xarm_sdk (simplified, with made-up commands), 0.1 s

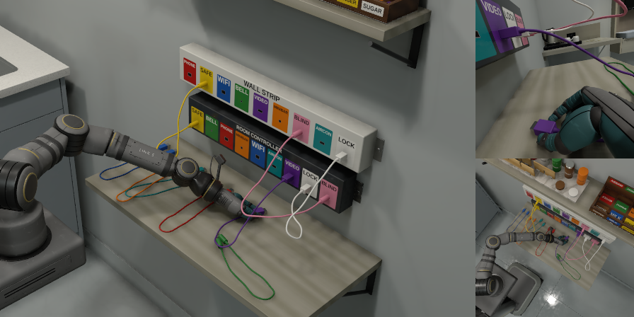R 618 -231 10, 76 -30 -57, -37 -93 0, 10, tips 14 23 105, 13 56 106, 6 36 62. Base. Camera -462 -1205 1139, 60 58 -55, 71 -70 3
arm.set_servo_cartesian([618.2, -230.6, 10.1, -179.8, -55.0, -21.7])
arm.set_gripper_position(107)
arm.move_thumb(13.5, 23.2, 104.8)
arm.move_index(13.2, 55.7, 105.8)
arm.move_middle(5.6, 36.1, 62.0)
base.move(0.0, 0.0, 0.0)

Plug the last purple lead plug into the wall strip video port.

arm.set_servo_cartesian([618.4, -230.5, 9.5, -179.7, -55.0, -21.7])
arm.set_gripper_position(0)
arm.move_thumb(12.6, 28.2, 104.8)
arm.move_index(13.2, 49.7, 105.8)
arm.move_middle(4.8, 36.2, 61.3)
base.move(0.2, 0.0, 0.0)
